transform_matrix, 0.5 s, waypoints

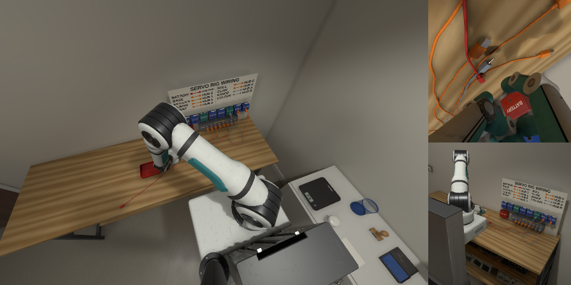R 562 251 84, 61 -23 -76, 71 -27 65, 36, tips 0 28 100, 16 -5 146, 16 20 108, -16 19 107, -16 -5 147. Camera 10 166 949, 53 -19 -82, -33 -95 0
matrix: 0.350 0.710 0.611 0.562 0.937 -0.268 -0.226 0.251 0.004 0.652 -0.758 0.084; gripper: 0.036; thumb: 0.000 0.028 0.100; index: 0.016 -0.005 0.146; middle: 0.016 0.020 0.108; ring: -0.016 0.019 0.107; little: -0.016 -0.005 0.147

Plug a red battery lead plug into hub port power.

matrix: 0.665 0.562 0.492 0.596 0.747 -0.504 -0.434 0.192 0.004 0.656 -0.755 0.072; middle: 0.016 0.021 0.107
